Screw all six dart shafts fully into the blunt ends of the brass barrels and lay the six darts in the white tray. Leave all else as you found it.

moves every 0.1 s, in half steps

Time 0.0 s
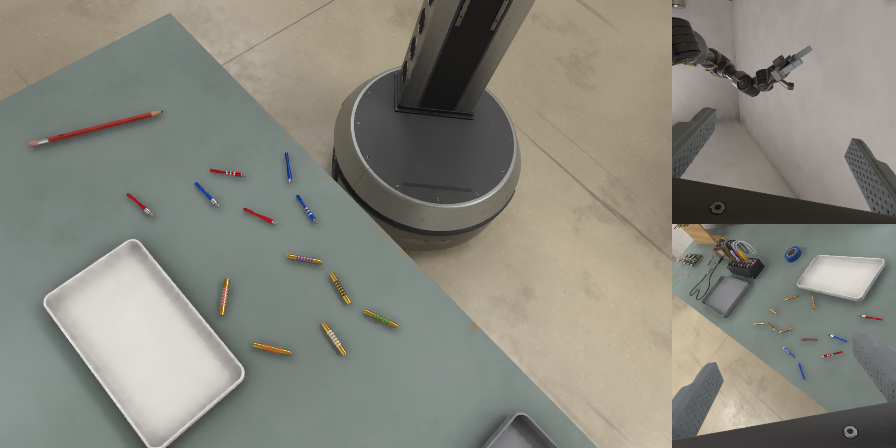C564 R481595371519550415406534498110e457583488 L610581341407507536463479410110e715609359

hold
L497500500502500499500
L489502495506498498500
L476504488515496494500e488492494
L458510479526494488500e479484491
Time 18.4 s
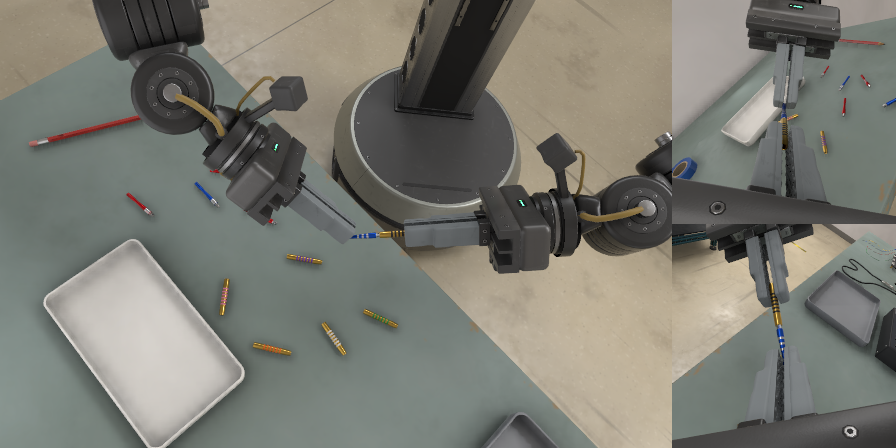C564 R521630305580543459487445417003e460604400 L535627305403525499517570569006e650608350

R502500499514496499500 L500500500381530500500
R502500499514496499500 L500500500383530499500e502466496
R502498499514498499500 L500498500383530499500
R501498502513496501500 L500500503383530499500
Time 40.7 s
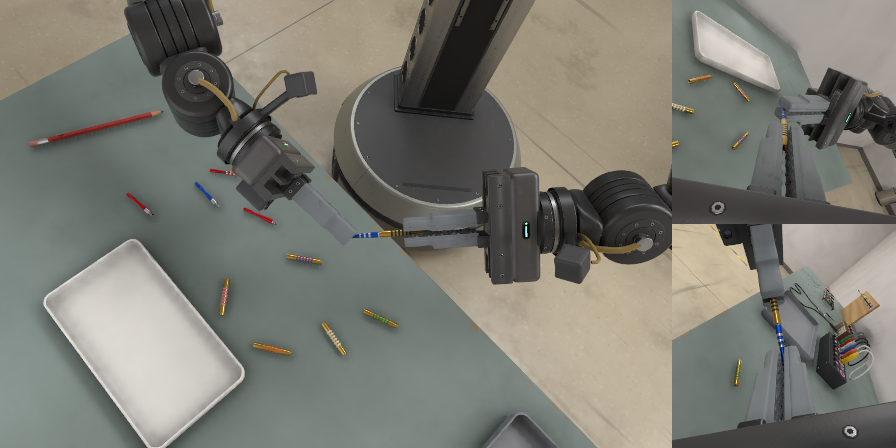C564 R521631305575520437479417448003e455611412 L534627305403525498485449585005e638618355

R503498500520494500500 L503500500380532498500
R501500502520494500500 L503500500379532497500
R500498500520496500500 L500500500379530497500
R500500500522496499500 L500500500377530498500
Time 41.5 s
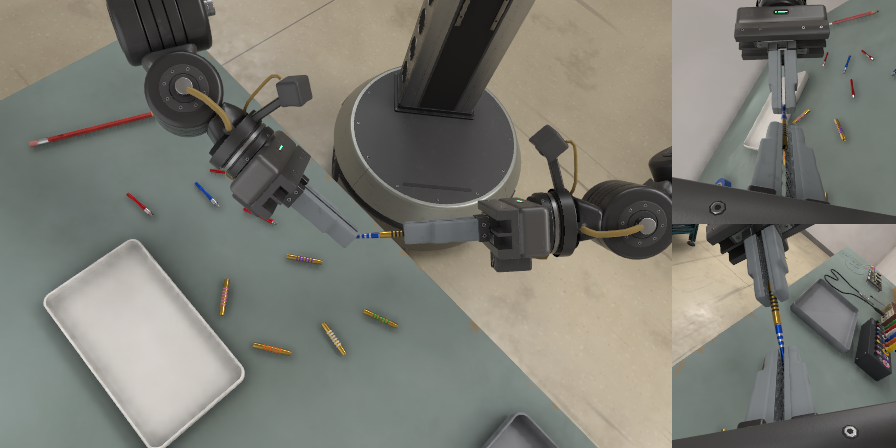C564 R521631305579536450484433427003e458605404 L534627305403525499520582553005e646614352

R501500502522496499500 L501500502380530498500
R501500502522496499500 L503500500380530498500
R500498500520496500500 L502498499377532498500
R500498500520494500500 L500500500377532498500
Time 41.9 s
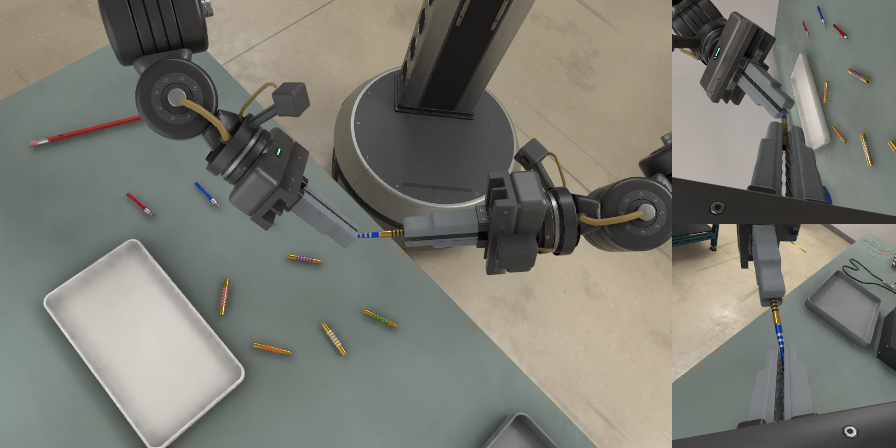C564 R521631305581543459487446417003e460602400 L535627305403525498524590463005e650610351

R500500500520494500500 L502500499380532498500
R500500500522494499500 L502500499380530498500
R503500500520496500500 L502500499380530498500
R500498500520496500500 L500498500380530498500
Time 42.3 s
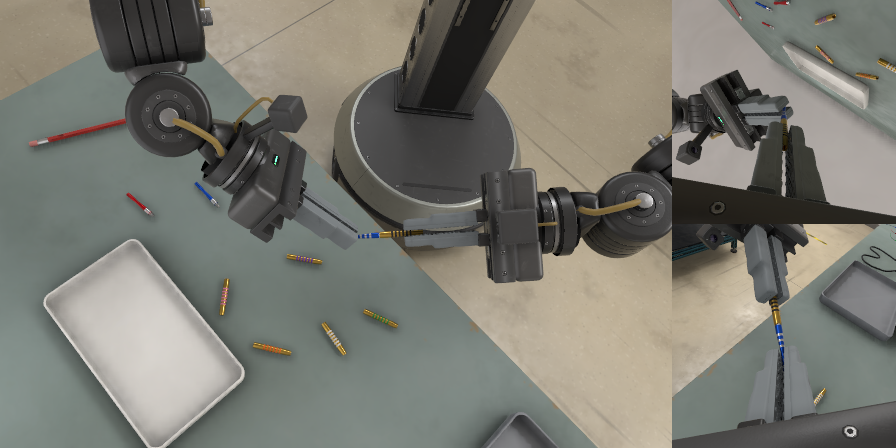C564 R521631305582547468490456411003e465598394 L535627305403525498513542410005e651604350

R501500502521494502500 L501500502378532499500
R501500502523494501500 L501500502380532498500
R502500499520494500500 L502500499380532498500e486466505
R500500500520496500500 L500498500380532498500
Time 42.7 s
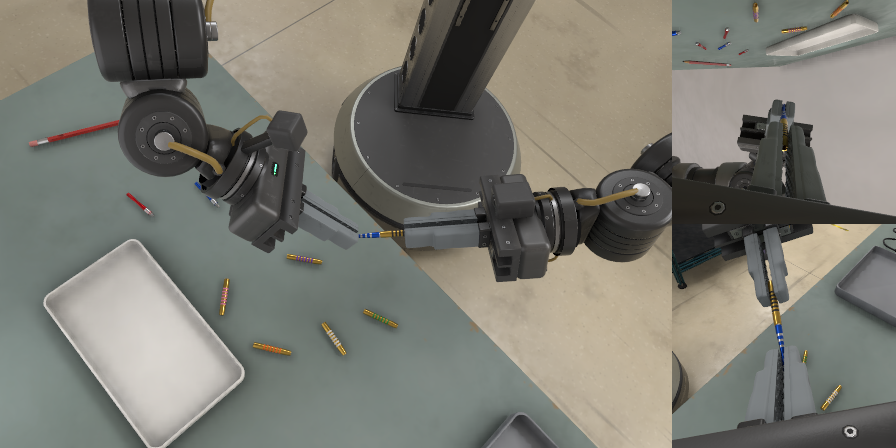C564 R522631305583552479494471404003e470592387 L535627305403525498490455411005e650599350

R500500500520494500500 L500500500377532498500
R500498500520496500500 L500500500380532498500
R502498499517496500500e532472472 L503500500406526499500
L501500502447514499500
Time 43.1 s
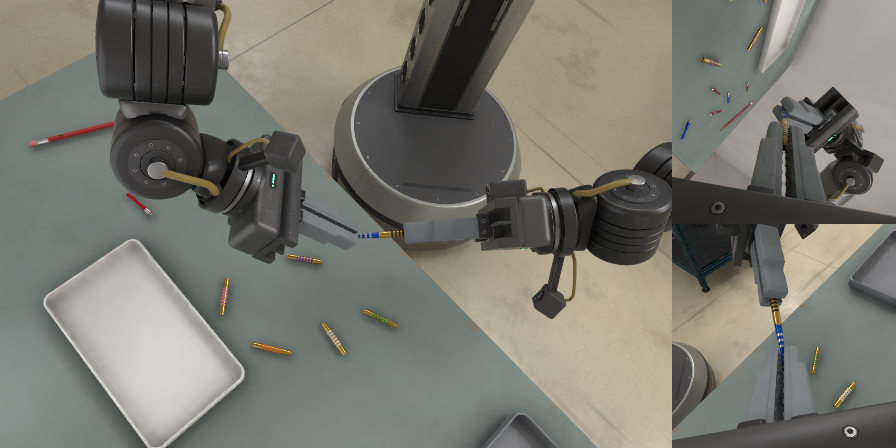C564 R522631305583554488497483402003e478587380 L535627305403525498477409465005e647594352

hold
R498498501
hold
hold
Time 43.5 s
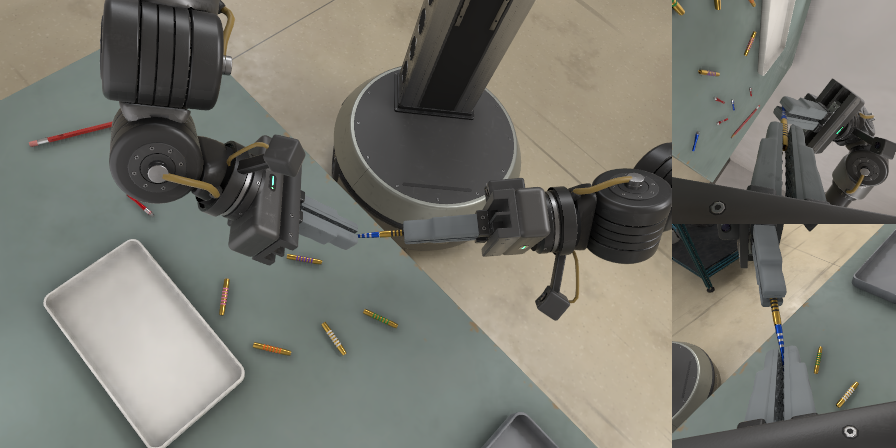C564 R521631305583554490498485401003e479586380 L534627305403525498476405479005e646594352

hold
hold
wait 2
R502498499 L501500502500500500510
L501500502500500500508
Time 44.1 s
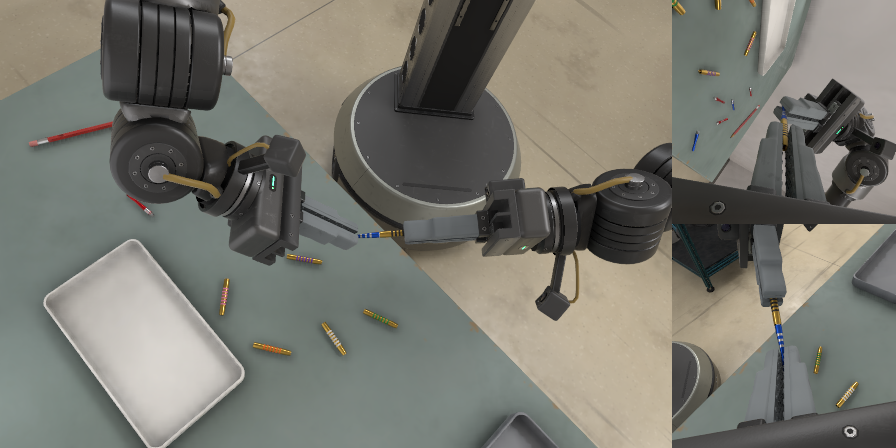C564 R522631305583554490498485401003e479586380 L535627305403525498476405479006e646594352

hold
hold
R501500502496502501500 L500498500524494500500
R501500502488504501500 L500498500567484501500
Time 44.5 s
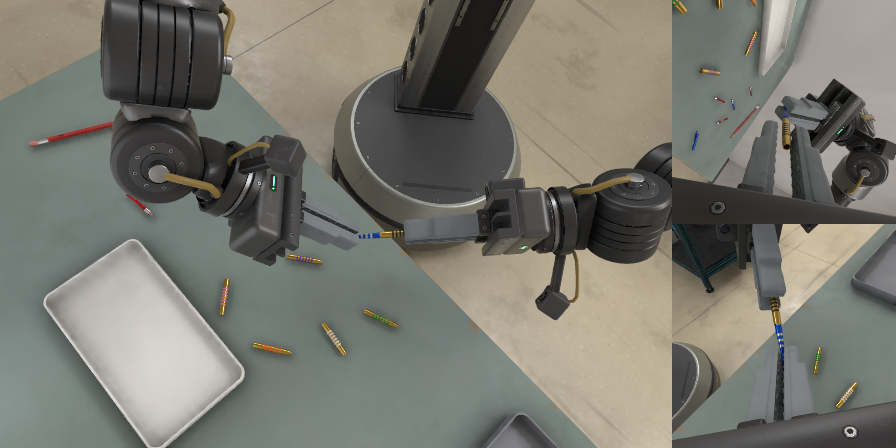C564 R522631305583554490497485401003e478586380 L535627305403525498476405478013e647594352

R500500503480504500500 L500500500604474501500
R498500501477504499500 L500500500617470501500
R500498500477506499500 L502500499620468502500
R502498499477506499500 L502500499620468502500
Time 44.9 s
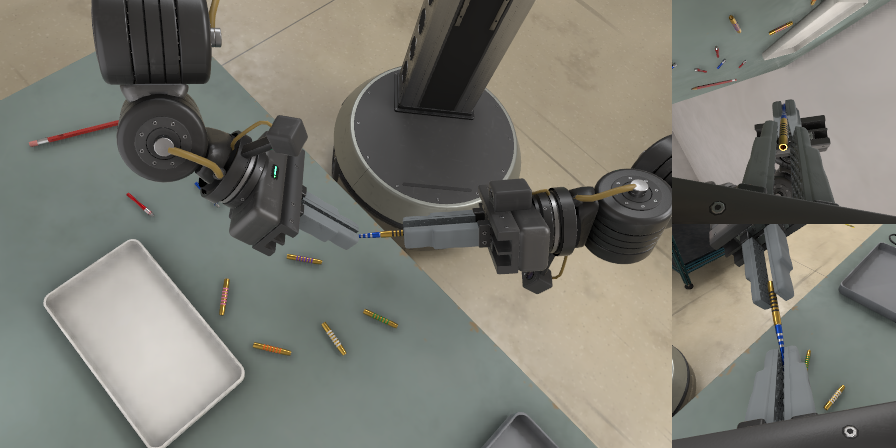C564 R522631305583553481495473404003e470591387 L534627305403525499486440421013e650598351

R500498500477506499500 L503500500622468501500
R500498500477506499500 L501500502620470502500
R498498501477506499500 L500498500620468502500
R500498500477506499500 L500500500620468502500
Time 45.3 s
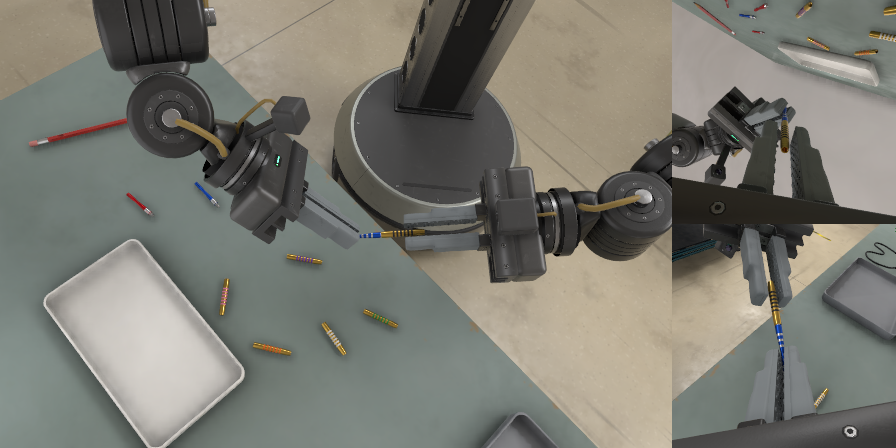C564 R522630305582548468490457410003e464596394 L535627305403525499508526404013e651603350

R500498500477506499500 L500498500622468501500
R500500500477506499500 L501500502622470501500
R500500500477506499500 L500500500620470502500
R500500500477506499500 L500500500620470502500
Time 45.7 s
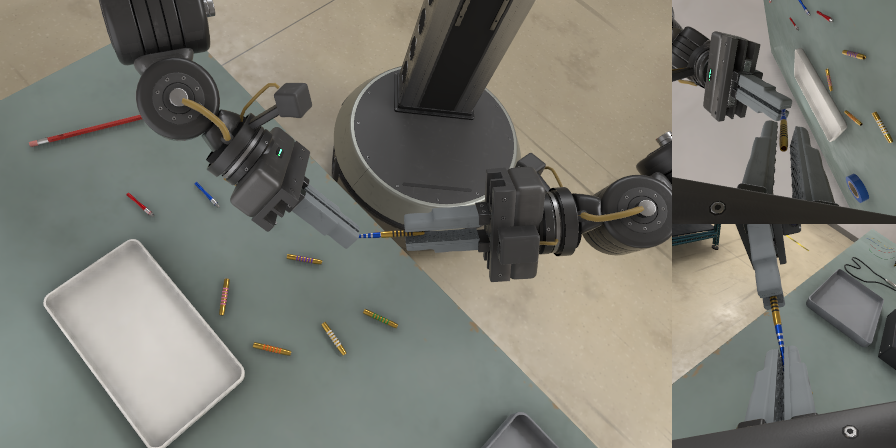C564 R522630305580542458487444418003e460601400 L535627305403525498523587457013e650609351

R500500500477506499500 L500498500619470500500
R500500500477506499500 L501498502620470499500
R501498502477506499500 L500500500622468501500
R501498502477506499500 L498500501622468501500
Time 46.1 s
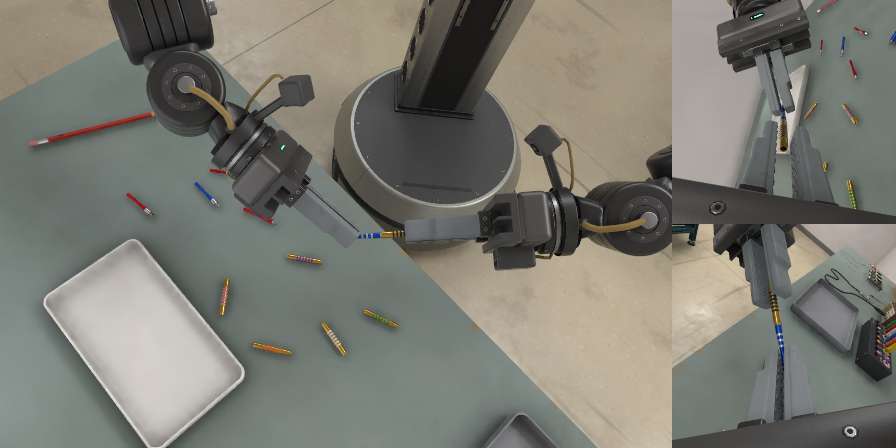C564 R522630304578535449484432428003e457605405 L535627305403525499523590538013e647613352

R500500500477506499500 L500500500620468502500
R500500500477506499500 L501498502620470502500
R500500500477506499500 L501500502620470502500
R500498500477506499500 L500500500620470502500
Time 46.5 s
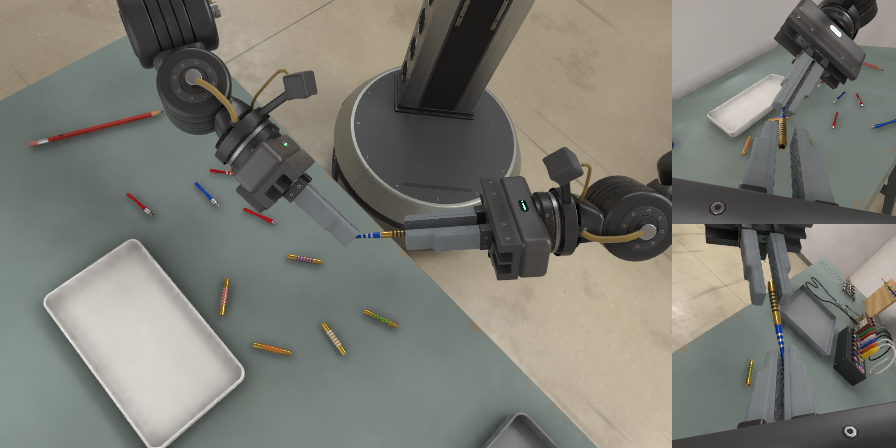C564 R522630304576527441481422440003e455608410 L535627305403525498507534594013e643617353

R500500500477506499500 L500500500622470501500
R500500500477506499500 L500500500622468501500
R501500502482504499500 L500498500597476501500
L501500502554486500500
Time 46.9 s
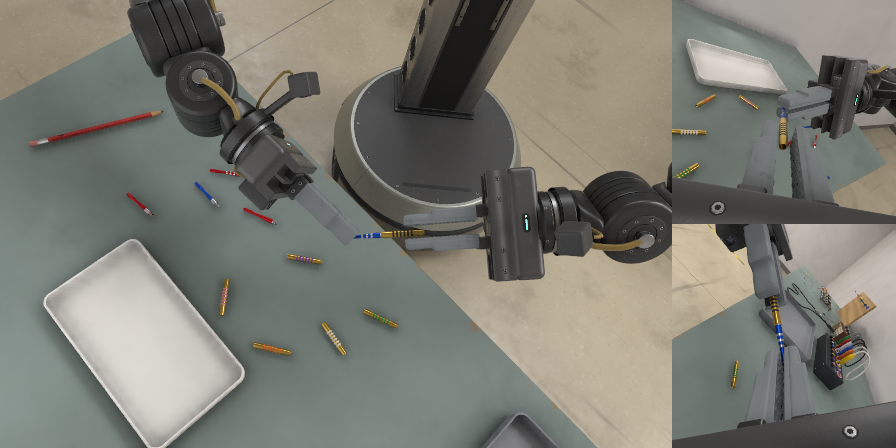C564 R522630304574517435478415452003e454611412 L535627305403525498488459590013e639618355

hold
hold
L502500499498500501487
hold
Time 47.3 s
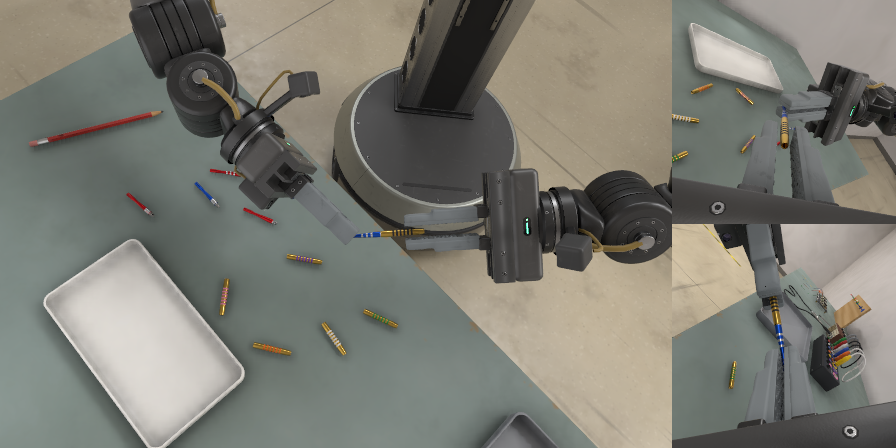C564 R522630305574516435478414454003e454612413 L535627305403525498486452586013e638618355

L500500500
hold
R500500500503498500500 L500498500474506499500
R500500500513496501500 L500498500433518499500
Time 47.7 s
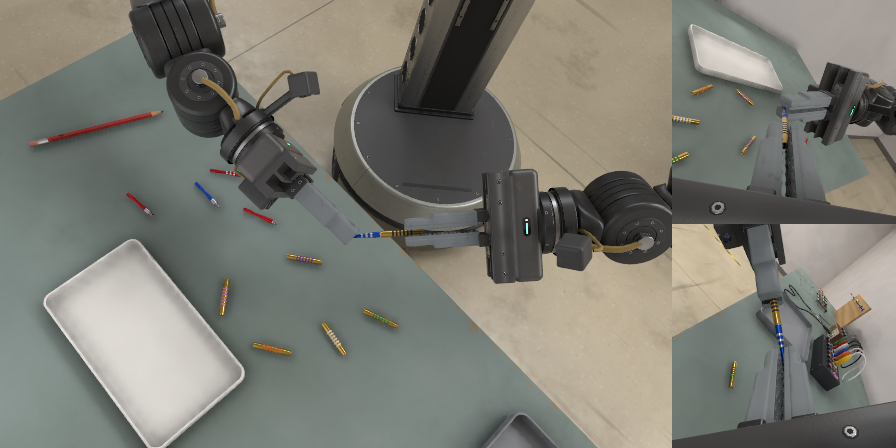C564 R521630305574517435478414453003e454611413 L535627305403525498487455589005e638618355

R502500499520494500500 L500498500396528499500
R503500500523494501500 L500498500381530500500
R503500500523496501500 L501498502380530498500
R501500502523496501500 L501498502380532498500
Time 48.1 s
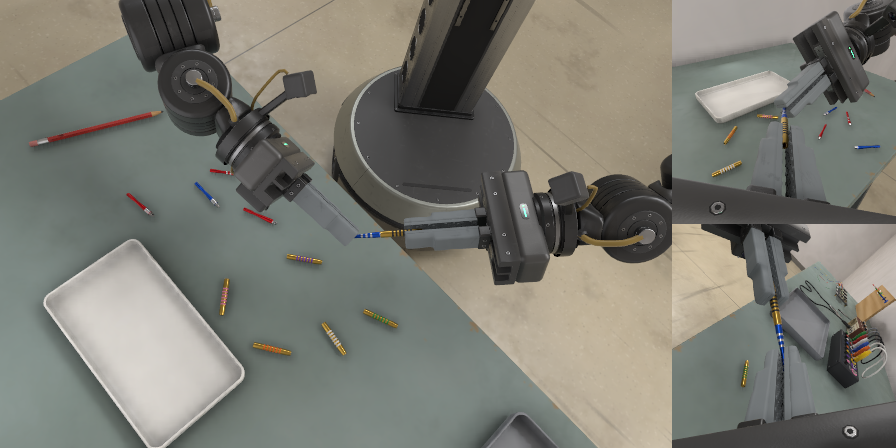C564 R522630304577526441480422441003e455609410 L535627305403525498505527596005e642617354

R501500502523494501500 L500498503380532498500
R502500499523494501500 L500500503380532498500
R502500499523494501500 L501500502380530498500
R502500499522496499500 L501500502378532499500
